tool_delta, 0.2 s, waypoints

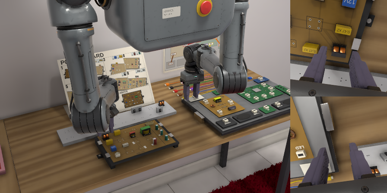R 192 747 1343, 0 100 0, -90 0 -45, 39. L -180 786 1134, 0 100 0, -89 0 -45, 42. Base. Camera 840, -1 49 87, 100 2 0

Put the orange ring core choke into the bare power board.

R500500500 L481500493 B500500500
